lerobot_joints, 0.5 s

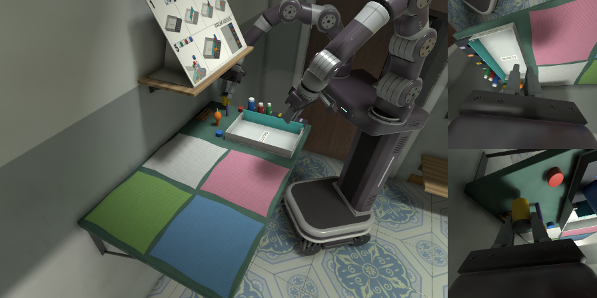R joints 19 35 32 70 47 38 -100, 578 -263 80, 37 35 -86, -70 72 0, 36. L joints 12 12 11 109 30 48 -96, 441 188 216, 16 -34 -93, 90 45 -1, 15. Torso joints 663. Base. Camera 794 890 704, -13 -76 -64, -98 18 -1
{"right_j1.pos": 19.3, "right_j2.pos": 34.6, "right_j3.pos": 32.2, "right_j4.pos": 70.2, "right_j5.pos": 47.4, "right_j6.pos": 38.0, "right_j7.pos": -100.5, "right_grip.pos": 38, "left_j1.pos": 12.3, "left_j2.pos": 11.6, "left_j3.pos": 10.6, "left_j4.pos": 108.9, "left_j5.pos": 29.7, "left_j6.pos": 47.5, "left_j7.pos": -95.8, "left_grip.pos": 16, "t1.pos": 663.2, "forward.pos": 0.0, "left.pos": 0.0, "turn_left.pos": 0.0}

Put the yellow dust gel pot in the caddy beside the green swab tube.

{"right_j1.pos": 18.9, "right_j2.pos": 27.8, "right_j3.pos": 34.9, "right_j4.pos": 77.3, "right_j5.pos": 48.9, "right_j6.pos": 32.0, "right_j7.pos": -96.3, "right_grip.pos": 33, "left_j1.pos": 12.3, "left_j2.pos": 11.6, "left_j3.pos": 10.6, "left_j4.pos": 109.0, "left_j5.pos": 29.7, "left_j6.pos": 47.5, "left_j7.pos": -95.9, "left_grip.pos": 16, "t1.pos": 663.3, "forward.pos": 0.1, "left.pos": -0.3, "turn_left.pos": 0.0}
